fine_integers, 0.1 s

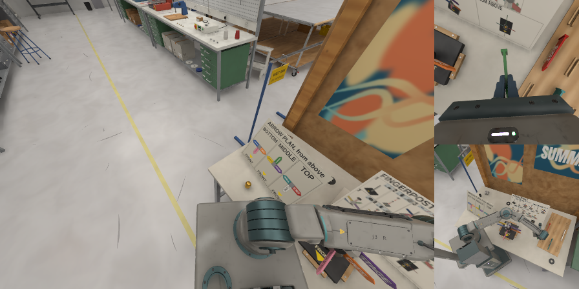R -225 -570 129, 35 -15 -93, -45 -89 -3, 5. Base. Camera -2 145 833, 60 -3 -80, -6 -100 0
-22519,-57038,12867,29387,-7003,5870,475,0,0,0

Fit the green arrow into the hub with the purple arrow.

-19358,-55681,13954,30851,-2559,5913,0,2,0,-1
